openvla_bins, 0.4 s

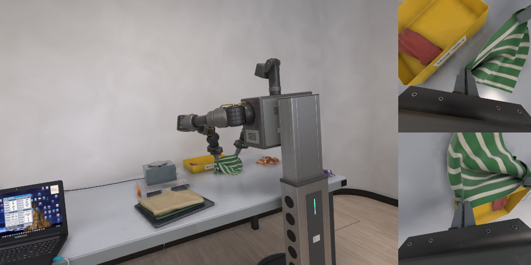R 303 176 1872, -32 85 41, -87 -10 -48, 3. L 136 203 1805, 17 77 61, 83 22 -51, 3. Base. Camera 545, -11 -99 -12

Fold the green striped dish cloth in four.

123 155 152 105 155 134 10 123 155 150 114 131 123 0 128 128 128
